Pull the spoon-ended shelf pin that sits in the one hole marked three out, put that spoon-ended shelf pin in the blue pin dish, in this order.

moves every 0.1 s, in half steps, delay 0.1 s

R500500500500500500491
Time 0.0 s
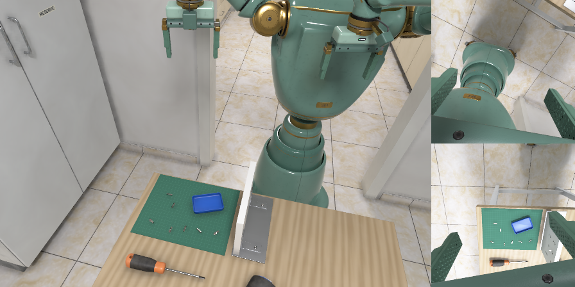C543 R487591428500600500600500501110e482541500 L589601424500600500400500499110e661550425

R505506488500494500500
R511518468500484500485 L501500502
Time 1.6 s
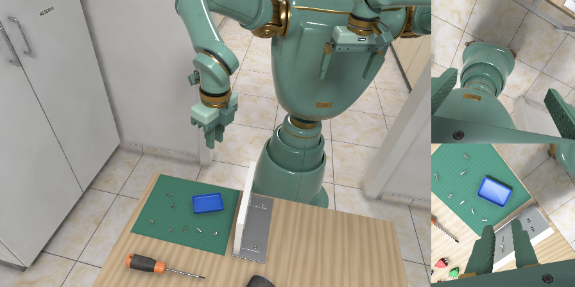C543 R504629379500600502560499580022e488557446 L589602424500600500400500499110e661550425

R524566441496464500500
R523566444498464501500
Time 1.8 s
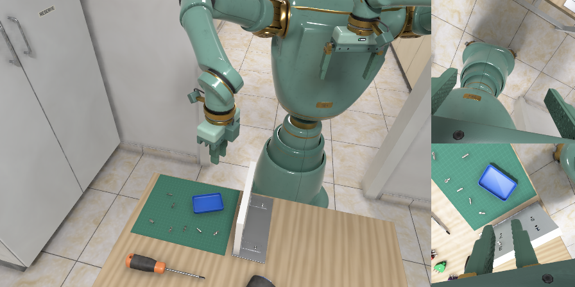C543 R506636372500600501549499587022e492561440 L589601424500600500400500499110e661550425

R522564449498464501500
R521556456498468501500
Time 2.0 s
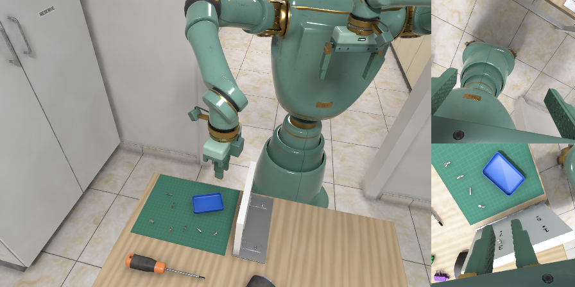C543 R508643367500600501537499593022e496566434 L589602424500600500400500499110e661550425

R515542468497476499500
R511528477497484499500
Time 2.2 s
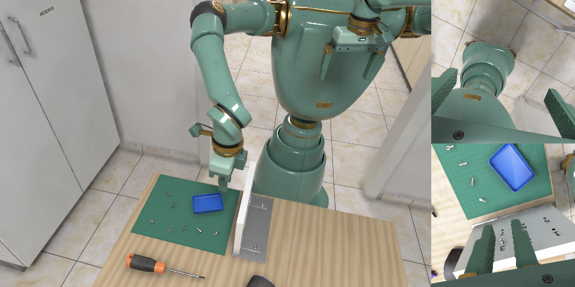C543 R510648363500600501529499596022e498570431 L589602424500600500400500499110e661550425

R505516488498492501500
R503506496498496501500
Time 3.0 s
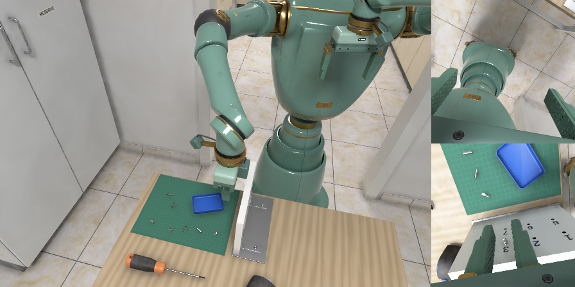C543 R512652361500600500525500597022e501573428 L589601424500600500400500499110e661550425

R521530488e528510480
R522522491e529500481
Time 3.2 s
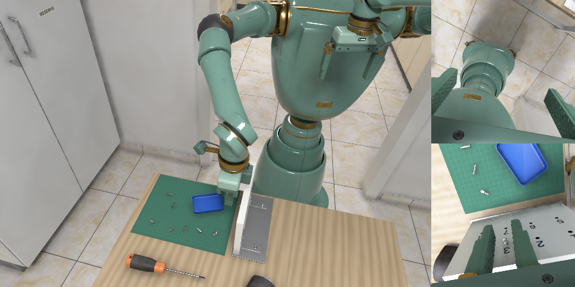C543 R514656359500600500525500597022e503575426 L589602424500600500400500499110e661550425

R519512497
R512504501
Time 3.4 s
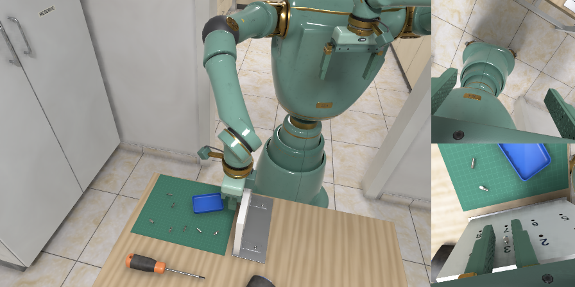C543 R516657359500600500525500597022e505574425 L589601423500600500400500499110e661550425

hold
hold
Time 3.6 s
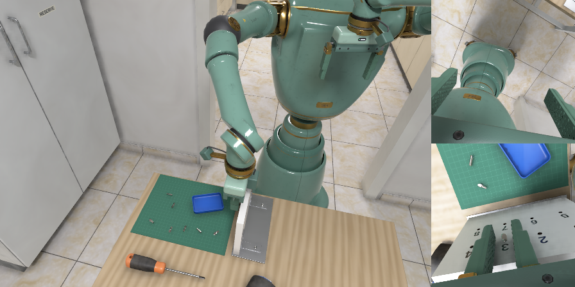C543 R516658359500600500525500597022e506574425 L589602424500600500400500499110e661550425

hold
hold
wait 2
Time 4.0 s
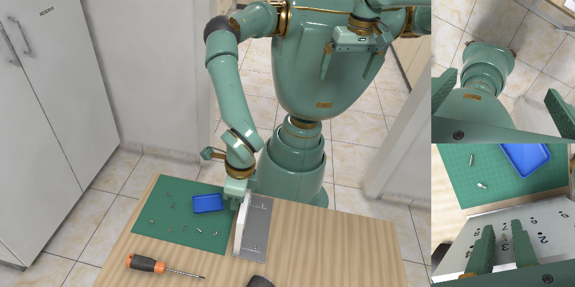C543 R517658359500600500525500597022e506574425 L589602424500600500400500499110e661550425

R501498502
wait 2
R501498502498500501500
R502500499496498502500
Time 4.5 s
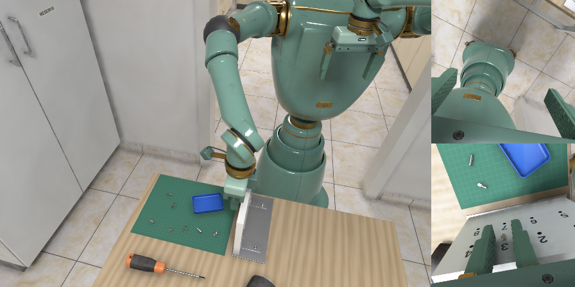C543 R517658359500600500525500597022e506574425 L589602424500600500400500499110e661550425

R503500496494498501500
R503500496494500501500
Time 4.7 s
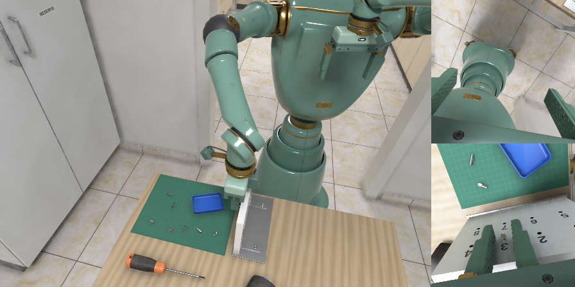C543 R517658359499600498524502597022e505574425 L589602424500600500400500499110e661550425

hold
hold
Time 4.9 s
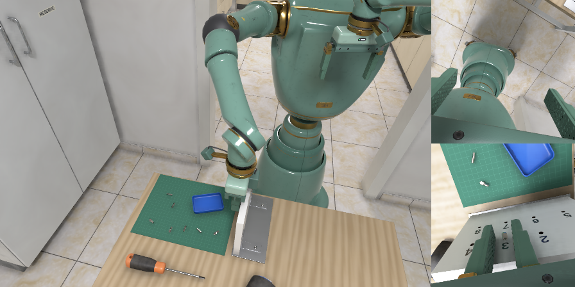C543 R517658359499600496524504597022e505573426 L589602424500600500400500499110e661550425

R501498502500500500478
hold
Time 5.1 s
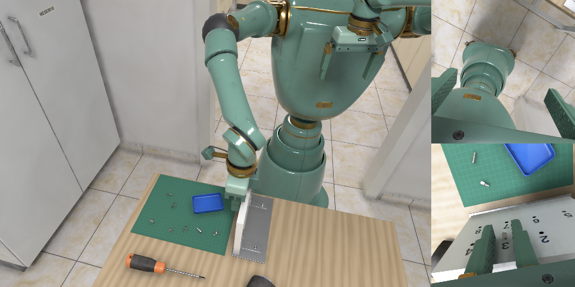C543 R517658359499600496524504597022e505573426 L589602424500600500400500499110e661550425

hold
hold
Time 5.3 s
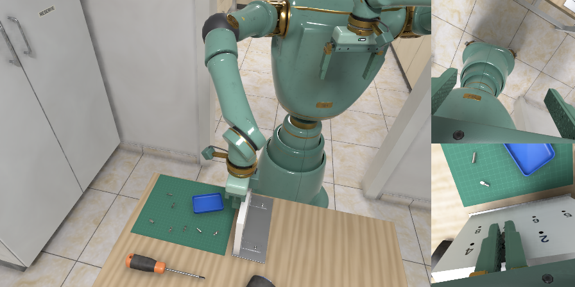C543 R517658359499600496524504597006e505573426 L589602424500600500400500499110e661550425

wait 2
R495500503
R487500504
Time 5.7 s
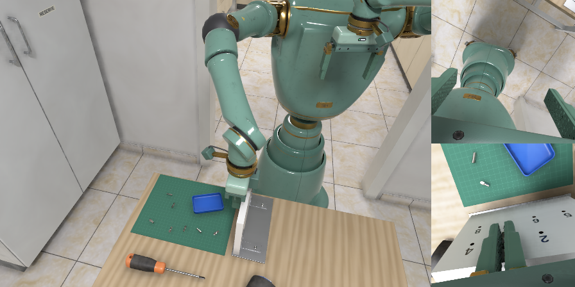C543 R517658359499600496524504597005e505573426 L589602424500600500400500499110e661550425

R477500507
R472500507
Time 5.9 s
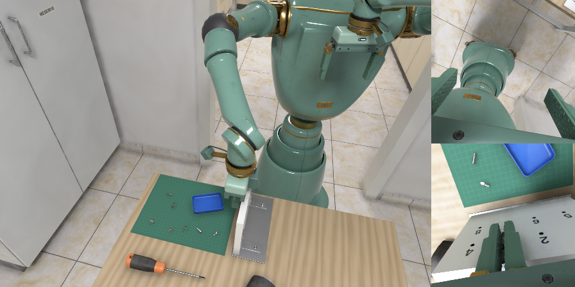C543 R516658359500600496524504597005e504573426 L589602424500600500400500499110e661550425

R483500506
R495498503
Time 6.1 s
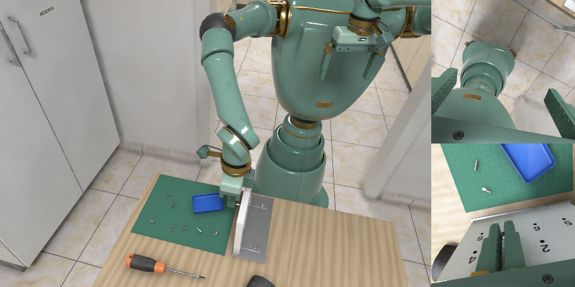C543 R513658360499600496524504597005e502573427 L589602424500600500400500499110e661550425

hold
hold
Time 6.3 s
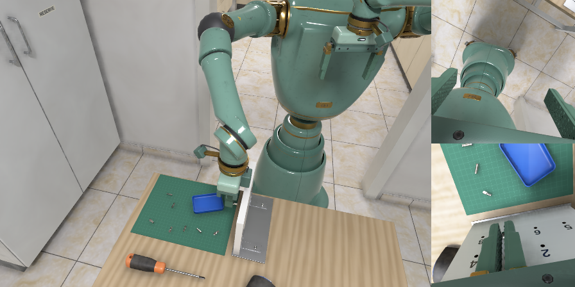C543 R513658360499600496524504597005e502573427 L589602424500600500400500499110e661550425

R477502512
R454506525
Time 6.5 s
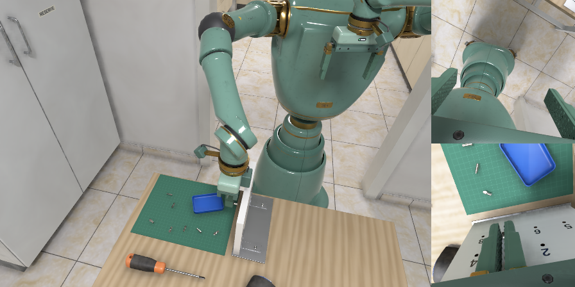C543 R512658360499600496524504597005e501573428 L589602424500600500400500499110e661550425

R442518545
R445532561e442508545
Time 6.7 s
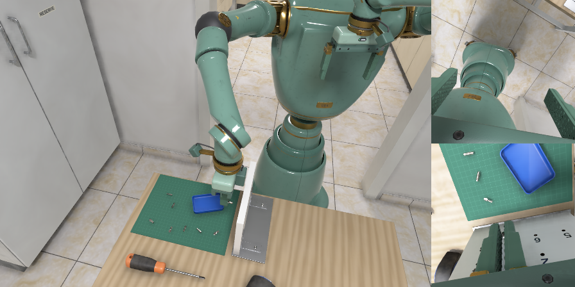C543 R507659363499600496524504597005e496573431 L589602424500600500400500499110e661550425

R458550563
R473562558
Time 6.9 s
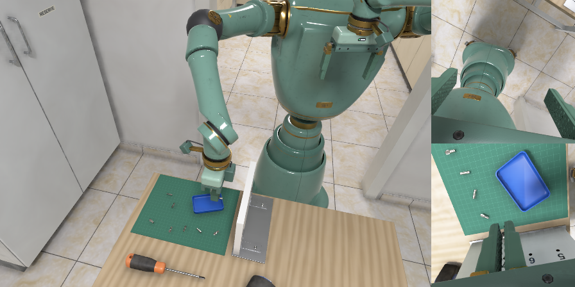C543 R502662368499600496524504597005e493574434 L589602424500600500400500499110e661550425

R485566541
R492560524e502516495
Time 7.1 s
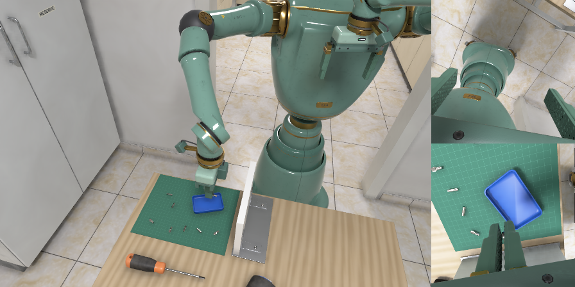C543 R499670375499600496524504597005e488577438 L589602424500600500400500499110e661550425

R497548513e513506487
R500530504e518500482
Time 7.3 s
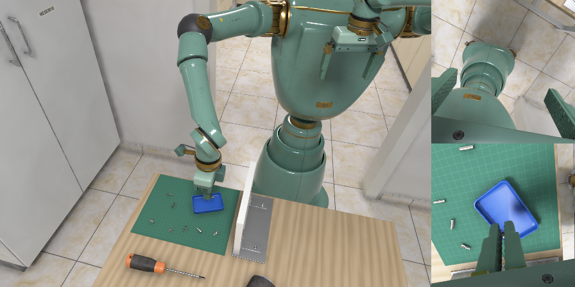C543 R498676377499600496524504597005e490578436 L589602424500600500400500499110e661550425

R501514502
hold
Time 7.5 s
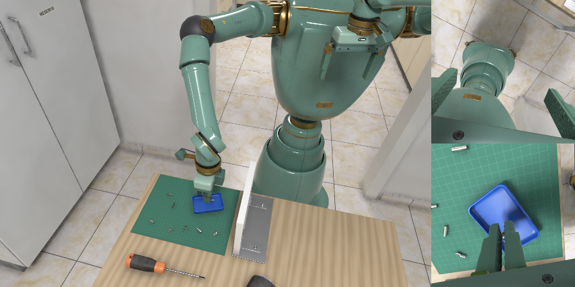C543 R498679377500600496524504597005e490578436 L589601424500600500400500499110e661550425

hold
hold
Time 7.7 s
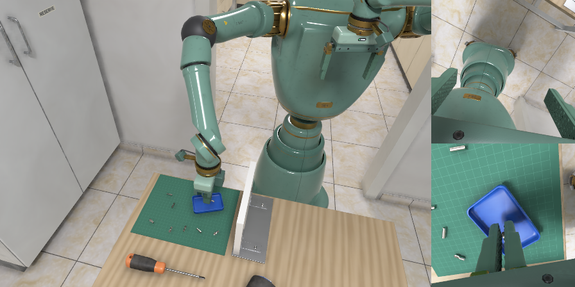C543 R498679377499600496524504597005e491578435 L589602424500600500400500499110e661550425

R501506502e509498491
R501516502e516496488
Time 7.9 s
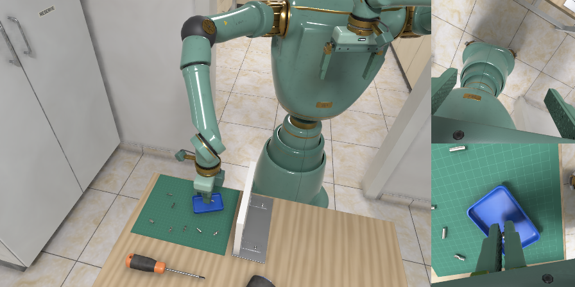C543 R498680378500600496525504597005e491578435 L589602424500600500400500499110e661550425

R501518502e522494482
R501514502e517498485
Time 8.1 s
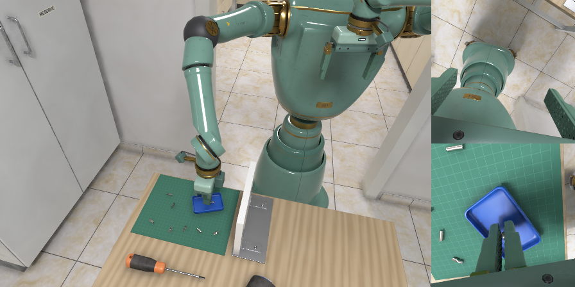C543 R498682378500600496525504597005e493578434 L589601424500600500400500499110e661550425

R498508501e513498489
R498506501e510498493
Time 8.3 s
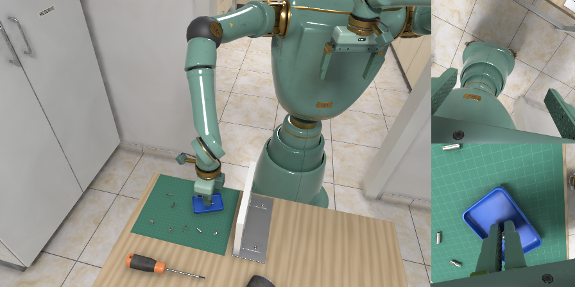C543 R498683378499600496524504597005e495578432 L589602424500600500400500499110e661550425

hold
hold
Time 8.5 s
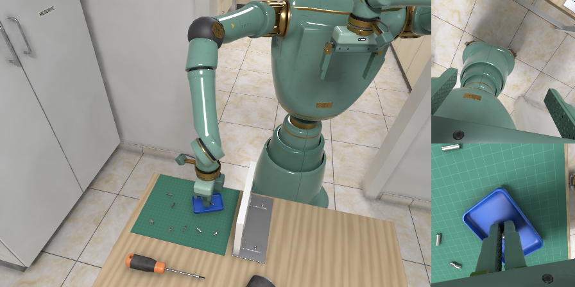C543 R498684378499600496525504597005e496577431 L589601424500600500400500499110e661550425

hold
hold
R500500500500498500511
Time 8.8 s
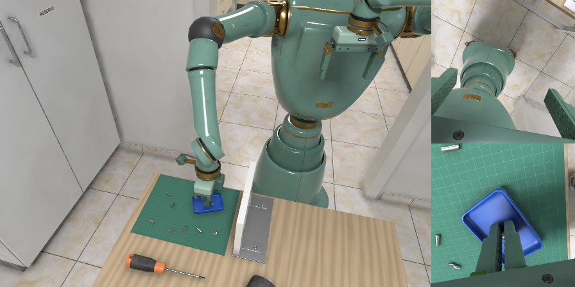C543 R498684378499600496525504597005e496577431 L589602424500600500400500499110e661550425

hold
hold
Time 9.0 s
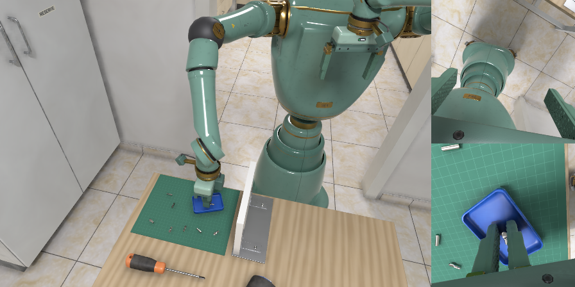C543 R498684378499600496524504597016e496578431 L589602424500600500400500499110e661550425

hold
R501486502
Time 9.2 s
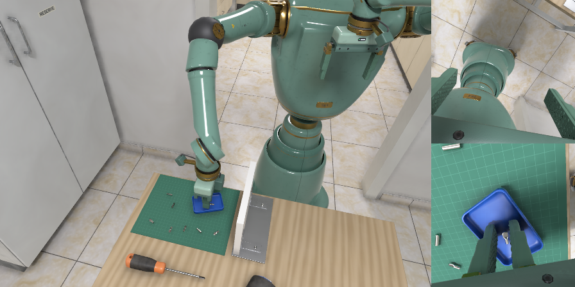C543 R498684378499600496524504597016e496578431 L589602424500600500400500499110e661550425

R501464502e487482513
R496434502500502500518e478466524
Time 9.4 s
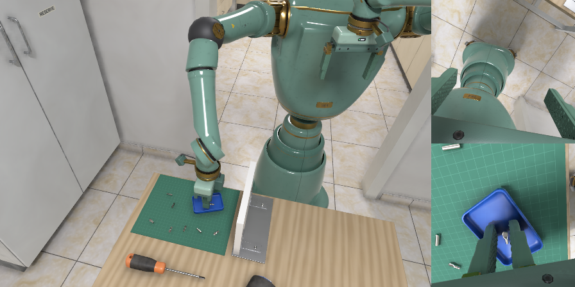C543 R498683378500600496524504597016e496577431 L589602424500600500400500499110e661550425

R491408504
R487400504500500500525
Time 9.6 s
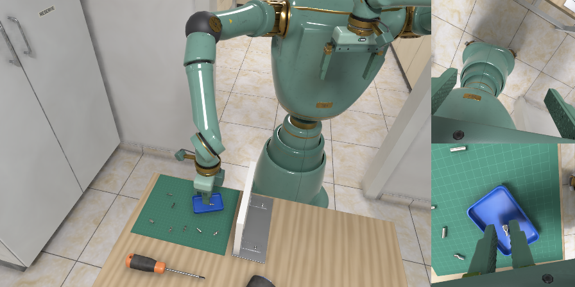C543 R497674378499600496524504597035e492570436 L589602424500600500400500499110e661550425

R483412506
R485440505
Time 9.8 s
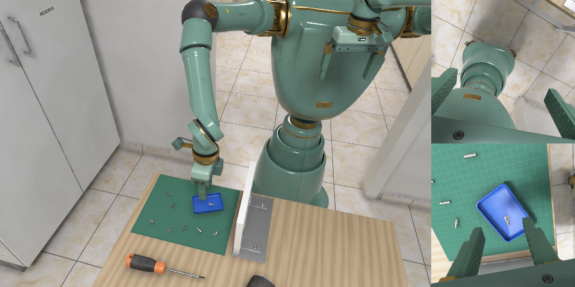C543 R496664378499600496524504597050e490565440 L589601424500600500400500499110e661550425

R493474504
hold
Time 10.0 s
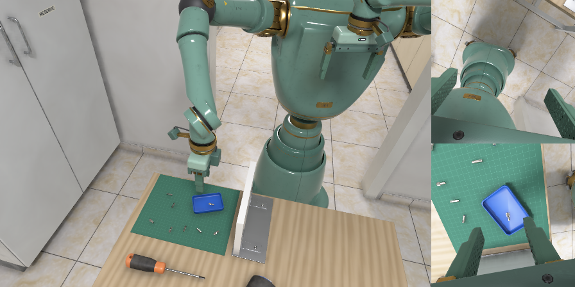C543 R495660379499600496524504597050e490564441 L589601424500600500400500499110e661550425

hold
hold
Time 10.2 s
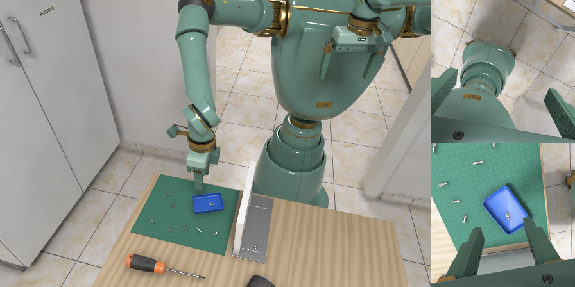C543 R494659379499600496524504597050e489564441 L589602424500600500400500499110e661550425

R501498502
hold
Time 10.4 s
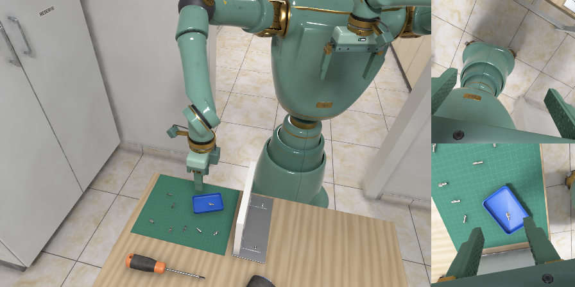C543 R494659379499600496524504597050e490564441 L589602424500600500400500499110e661550425

hold
hold
